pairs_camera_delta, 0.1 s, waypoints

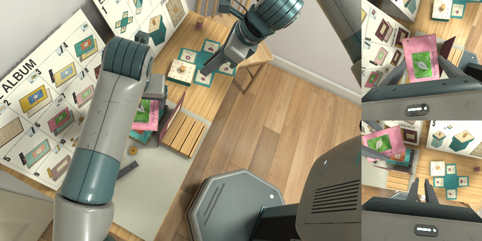R 77 -153 667, -44 27 86, 40 -80 45, 20. L -115 -49 638, -10 19 98, 99 6 9, 109. Base. Camera 732, 13 -42 -90

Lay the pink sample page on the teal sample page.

R: position x=+0 y=+0 z=+0 rotation rx=+0.0 ry=+0.0 rz=+0.0 | L: position x=-7 y=+14 z=+31 rotation rx=-3.0 ry=+3.4 rz=+9.7 grip=-2 | base forward=+0 left=-1 turn_left=+0.0
